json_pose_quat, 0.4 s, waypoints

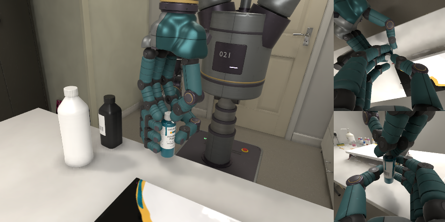R 804 3 869, 91 42 -8, 42 -91 1, 31, tips 0 -31 231, 37 27 234, 0 28 234, -37 28 234. L 811 10 951, 1 0 -100, 34 94 0, 17, tips 0 18 230, 37 -8 231, 0 -27 235, -37 -9 230. Camera 1301 235 1199, -82 -39 -42, -46 89 6
{"right": {"position": [0.804, 0.003, 0.869], "rotation": [0.143, -0.716, -0.161, -0.664], "gripper": 0.031, "thumb": [0.000, -0.031, 0.231], "index": [0.037, 0.027, 0.234], "middle": [0.000, 0.028, 0.234], "ring": [-0.037, 0.028, 0.234]}, "left": {"position": [0.811, 0.010, 0.951], "rotation": [0.003, 0.174, 0.985, -0.001], "gripper": 0.017, "thumb": [0.000, 0.018, 0.230], "index": [0.037, -0.008, 0.231], "middle": [0.000, -0.027, 0.235], "ring": [-0.037, -0.009, 0.230]}}

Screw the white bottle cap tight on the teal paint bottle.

{"right": {"rotation": [0.141, -0.716, -0.163, -0.664], "gripper": 0.016, "thumb": [0.000, -0.008, 0.223], "index": [0.037, 0.015, 0.231], "middle": [0.000, 0.012, 0.228], "ring": [-0.037, 0.015, 0.229]}, "left": {"position": [0.812, 0.009, 0.951], "gripper": 0.003, "thumb": [0.000, 0.004, 0.223], "index": [0.037, -0.009, 0.231], "middle": [0.000, -0.008, 0.229]}}
